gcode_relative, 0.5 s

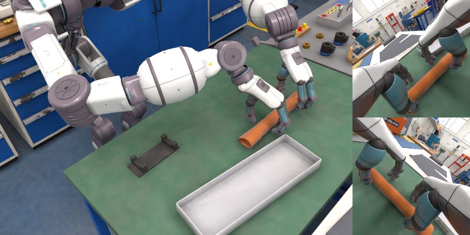R 921 33 38, 1 1 -100, 98 19 1, 56, tips 21 21 153, 30 96 155, 6 98 154. L 932 177 42, 0 -3 -100, -95 31 -1, 62, tips 21 -17 153, 30 -99 154, 6 -99 155. Camera 1264 -672 744, -54 52 -66, 74 67 -7

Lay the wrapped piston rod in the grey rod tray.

T1 G91 G1 X2.4 Y0.0 Z-10.7 A0.0 B0.0 C0.0 S62.0
T1 M100 (thumb) 0.5 -3.5 -0.3
T1 M100 (index) -0.1 2.7 0.0
T1 M100 (middle) 0.0 0.6 1.0
T2 G91 G1 X2.3 Y0.0 Z-11.8 A0.0 B0.0 C0.0 S61.7
